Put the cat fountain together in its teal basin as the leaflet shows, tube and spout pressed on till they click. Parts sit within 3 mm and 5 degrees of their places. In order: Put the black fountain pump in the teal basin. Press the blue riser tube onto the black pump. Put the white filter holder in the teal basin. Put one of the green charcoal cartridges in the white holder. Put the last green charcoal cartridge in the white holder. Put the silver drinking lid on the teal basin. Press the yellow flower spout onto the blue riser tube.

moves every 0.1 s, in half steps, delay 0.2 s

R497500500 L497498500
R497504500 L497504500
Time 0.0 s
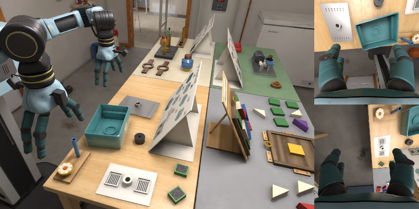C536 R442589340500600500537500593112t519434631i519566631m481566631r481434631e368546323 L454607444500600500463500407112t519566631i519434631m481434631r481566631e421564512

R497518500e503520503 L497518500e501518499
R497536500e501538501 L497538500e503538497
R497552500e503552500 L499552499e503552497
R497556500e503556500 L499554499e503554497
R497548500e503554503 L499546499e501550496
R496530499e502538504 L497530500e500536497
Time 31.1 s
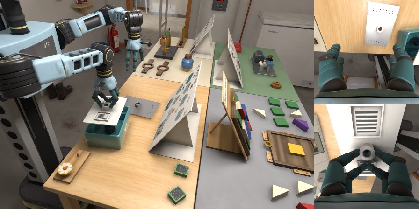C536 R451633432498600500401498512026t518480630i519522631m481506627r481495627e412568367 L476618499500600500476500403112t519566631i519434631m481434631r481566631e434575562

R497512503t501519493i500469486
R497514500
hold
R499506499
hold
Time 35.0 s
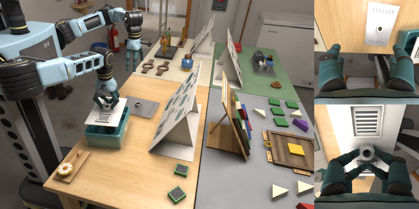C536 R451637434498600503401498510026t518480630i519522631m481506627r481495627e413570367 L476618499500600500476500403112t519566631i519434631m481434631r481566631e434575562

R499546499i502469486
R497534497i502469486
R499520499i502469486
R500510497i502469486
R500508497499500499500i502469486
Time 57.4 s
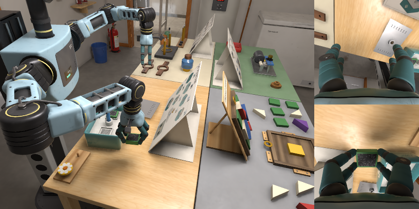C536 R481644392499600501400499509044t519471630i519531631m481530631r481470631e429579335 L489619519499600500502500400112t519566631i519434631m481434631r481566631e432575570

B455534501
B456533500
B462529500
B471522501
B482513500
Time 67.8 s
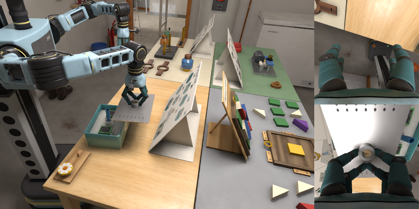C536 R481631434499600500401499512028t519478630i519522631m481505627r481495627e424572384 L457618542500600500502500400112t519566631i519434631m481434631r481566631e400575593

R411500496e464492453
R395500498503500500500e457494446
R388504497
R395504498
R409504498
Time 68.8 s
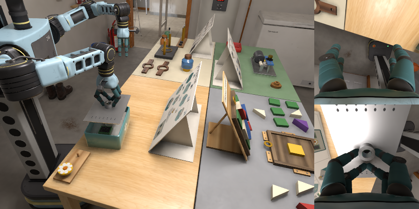C536 R453633434500600501401500512028t519478630i519522631m481505627r481495627e412571369 L457618542500600500502500400112t519566631i519434631m481434631r481566631e401575593

R496520499501500501500
R497514500
hold
hold
hold
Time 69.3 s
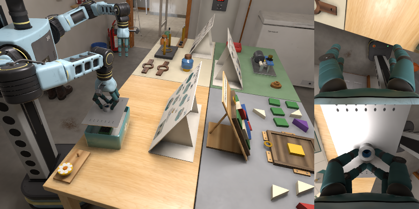C536 R451637434499600502401499512028t519478630i519522631m481505627r481495627e411573368 L457618542500600500502500400112t519566631i519434631m481434631r481566631e401575593

hold
hold
hold
hold
R499498501
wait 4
R497512500501500501500
R497526500504500504500
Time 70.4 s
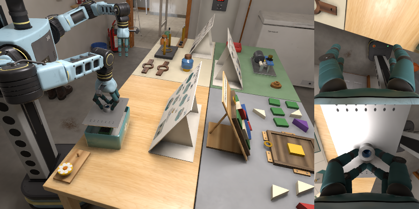C536 R451637434499600502401499512028t519478630i519522631m481505627r481495627e412573368 L457618542500600500502500400112t519566631i519434631m481434631r481566631e401575593

R499538499
R499542499
R499538499
R499528499
R499518499
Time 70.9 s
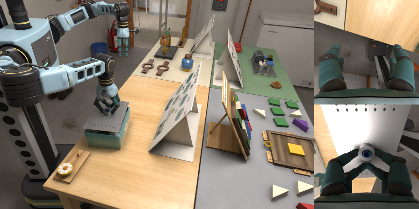C536 R451644434497600504401497512028t519478630i519522631m481505627r481495627e412575368 L457618542500600500502500400112t519566631i519434631m481434631r481566631e400575593

R500510497
R500508497499500499500
R499508499497500497500
R497510500496500496500
R496510502
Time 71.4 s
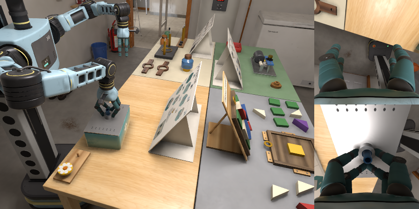C536 R451647434497600504401497512028t519478630i519522631m481505627r481495627e413577368 L457618542500600500502500400112t519566631i519434631m481434631r481566631e401575593

R496506502
hold
hold
Rt500514496i500476491m500489494r500511494
Rt500505499i500491498m500496498r500504498
R497498500t500499500i500501500m500501500r500499500
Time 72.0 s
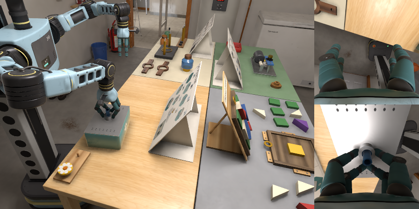C536 R451649434499600502401499512029t519478631i519523631m481506627r481494627e413577369 L457618542500600500502500400112t519566631i519434631m481434631r481566631e401575593

R497494500t500497500i500503500m500503500r500497500
R497476497t500495500i500505500m500505500r500495500
R497452492t500483500i500517499m500524503r500475503e488478495
R490428469t500482500i500516500m500529504r500471504
R479416443t500489500i500511500m500525503r500475503
R464434409t500497500m500515501r500485501
R450464383499500499500m500508500
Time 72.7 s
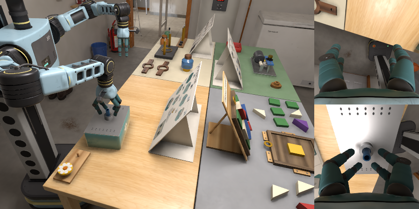C536 R451643432499600502401499512058t519462631i519536631m481524630r481475630e411575367 L457618542500600500502500400112t519566631i519434631m481434631r481566631e401575593

R440498368r500496500
R434522362
R430538364
R427546367496500502500
R424550370
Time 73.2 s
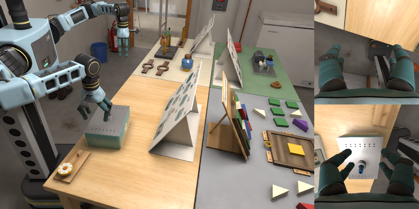C536 R442636411501600502401500512065t519459631i519540631m481540631r481461631e390581353 L457618542500600500502500400112t519566631i519434631m481434631r481566631e401575593

R422552373e353572500
R425552378e360566512
R428550389e378556523
R439542410
R451532430
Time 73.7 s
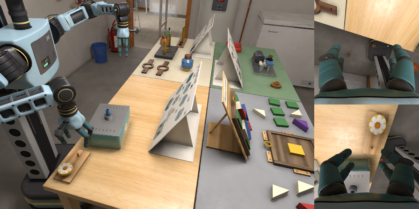C536 R428646385501600502401500512065t519459631i519540631m481540631r481460631e360595350 L457618542500600500502500400112t519566631i519434631m481434631r481566631e401575593

R467520456
hold
hold
R497500497497500500500
hold
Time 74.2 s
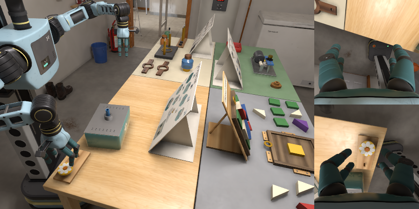C536 R420652372500600501401500512065t519459631i519540631m481540631r481460631e345600354 L457618542500600500502500400112t519566631i519434631m481434631r481566631e401575592

R497498500
R497502500t500505500i500495500m500495500r500505500
R497520500
R497540500t500505500m500495500r500505500
R497560500t500505500i500495500m500495500r500505500e503500500
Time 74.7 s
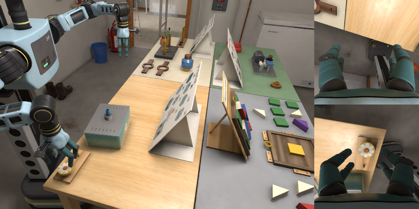C536 R419652371500600500401500512063t519460631i519539631m481539631r481461631e345600354 L457618542500600500502500400112t519566631i519434631m481434631r481566631e401575592

R499568501t500505500i500495500m500495500r500505500e504500498
R497562500t500505500i500495500m500495500r500505500e504500498
R497546500t500505500i500495500m500495500r500505500e504498498
R497526500t500505500i500495500m500495500r500505500e503500500
Rt500505500i500495500m500495500r500505500
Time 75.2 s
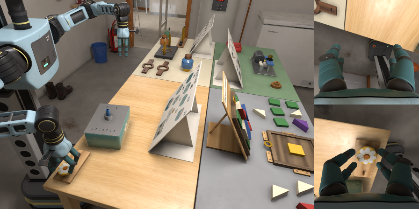C536 R419663371500600500401500512047t519469631i519532631m481532631r481468631e346600353 L457618542500600500502500400112t519566631i519434631m481434631r481566631e401575592

Rt500505500i500494500m500495500r500505500
Rt500505500i500494500m500499500r500505500
Rt500501500i500498500m500499500r500502500
Rt500510497i500484495m500484496r500516495
Rt500519493i500470487m500469488r500530488
Rt500525489i500461480m500461481r500538481
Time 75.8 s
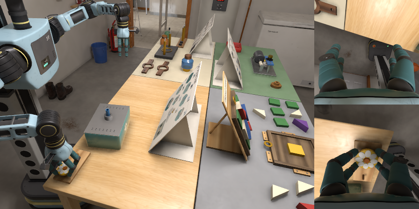C536 R419666371500600500401500512036t519475631i519526632m481528631r481473632e346600353 L457618542500600500502500400112t519566631i519434631m481434631r481566631e401575593

R499496501i500463481m500463482
R500476506
R503450514t499522491
R510420534500498500500
R519402556500496500500e542492487
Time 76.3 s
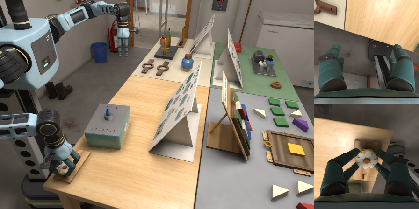C536 R420664372500600500401500512031t520477630i519524631m481525631r481476631e346600353 L457618542500600500502500400112t519566631i519434631m481434631r481566631e401575593

R530396582500494500500e569484479
R536400602500492500500e600470478
R541408617501492501500
R543416627501490501500
R545426634501490501500
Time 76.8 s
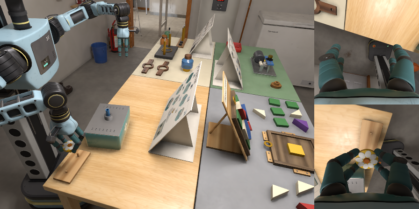C536 R425646385501600500400501509031t520477630i519524631m481525631r481476631e354598351 L457618542500600500502500400112t519566631i519434631m481434631r481566631e401575592

R548434640501490501500
R549444644501490501500
R551454645501488501500e654410558
R550466640503488500500e638418571
R547476631503490500500e622428580
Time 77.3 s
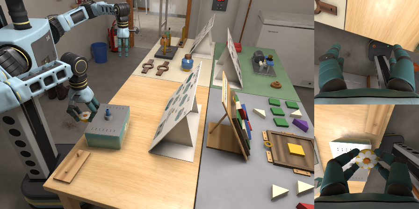C536 R435632411500600499400500502031t520477630i519524631m481525631r481476631e384583351 L457618542500600500502500400112t519566631i519434631m481434631r481566631e401575592

R538488609
R530498585503494500500
R519504553
hold
hold
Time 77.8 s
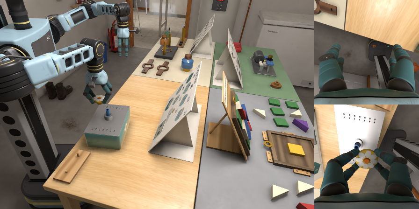C536 R443629434499600499400499496031t520477630i519524631m481525631r481476631e407570365 L457618542500600500502500400112t519566631i519434631m481434631r481566631e401575593

R499500504
R499498501501500499500
R497498500
hold
R499500499
R507502490
R516506480
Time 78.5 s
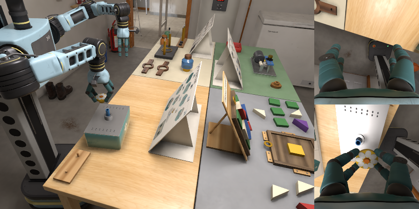C536 R444629436500600500400500496031t520477630i519524631m481525631r481476631e410569368 L457618542500600500502500400112t519566631i519434631m481434631r481566631e401575593

R526516469
R530526465
R526528469503500500500
R519522477i501463481m501463481r501536482
R509514487
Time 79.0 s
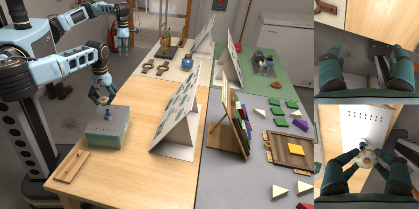C536 R448631432499600500400499496031t520477630i519524631m481525631r481476631e409571366 L457618542500600500502500400112t519566631i519434631m481434631r481566631e401575593

hold
hold
R500500500499500499500
hold
hold
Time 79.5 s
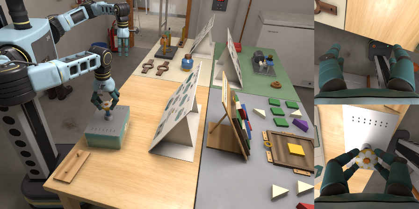C536 R450634429499600501400499496031t520477630i519524631m481525631r481476631e408573365 L457618542500600500502500400112t519566631i519434631m481434631r481566631e401575593

hold
R497500500
R497504500
R497508500
R499512499t499522492i501463481m501463481r501536482
R499514499i501463481m501463481r501536482
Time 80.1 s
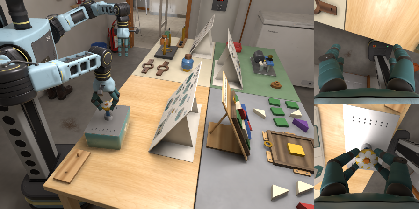C536 R451635429500600501400500496031t520477630i519524631m481525631r481476631e408573365 L457618542500600500502500400112t519566631i519434631m481434631r481566631e401575593

R499514499i501463481m501463481r501536482
R497514500i501463481m501463481r501536482
R497514500i501463481m501463481r501536482
R497514500i501463481m501463481r501536482
R497516500i501463481m501463481r501536482
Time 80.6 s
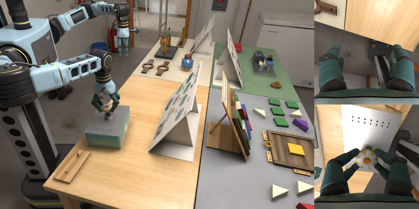C536 R451638429500600501400500496031t520477630i519524631m481525631r481476631e409574365 L457618542500600500502500400112t519566631i519434631m481434631r481566631e401575593

R499520499i501464482m501464482r502536482
R499524499i502464482m502464482r502536482
R499500499t499523491m500464483
hold
hold
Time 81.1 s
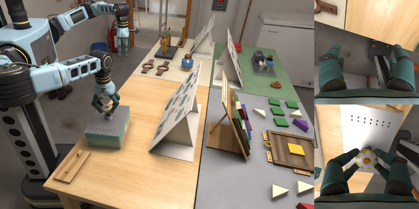C536 R450638430500600501400500496031t520477630i519524631m481524630r481476630e409574365 L456618542500600500502500400112t519566631i519434631m481434631r481566631e401575593

R499498499
hold
hold
Rt499512496i500480493m500481493r500520493
Rt500500499i500500499m500500499r500500499
R499496499t500498500i500502500m500502500r500498500
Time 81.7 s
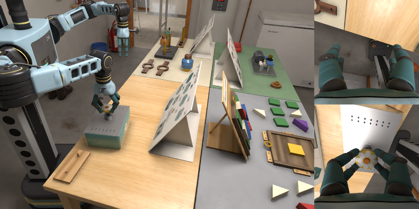C536 R451638429500600501400500496031t520477630i519524631m481525630r481476631e409574365 L457618542500600500502500400112t519566631i519434631m481434631r481566631e401575593

R499492499t500496500i500503500m500503500r500496500
R498478496t500492500i500508500m500507500r500492500
R498462490t499491501i500509500m500508500r500491500
R499442472i500507500r500494500
R500426453t499497501i500502501m500502501r500498501
R502418433
